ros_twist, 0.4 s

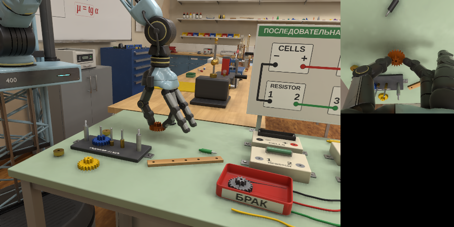R 697 194 882, -1 0 -100, 97 26 -1, 29, tips 0 -27 176, 30 109 169, 0 25 178, -30 110 169. Camera 1235 -384 1148, -62 73 -29, 76 65 3

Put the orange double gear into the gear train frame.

twist: {linear: {x: -0.027, y: -0.132, z: 0.091}, angular: {x: 0.00, y: 0.00, z: 1.58}}
gripper: {position: 0.014}
thumb: {thumb_x: 0.000, thumb_y: 0.000, thumb_z: 0.000}
index: {index_x: 0.000, index_y: -0.012, index_z: 0.006}
middle: {middle_x: 0.000, middle_y: 0.000, middle_z: 0.000}
ring: {ring_x: 0.000, ring_y: -0.003, ring_z: 0.001}
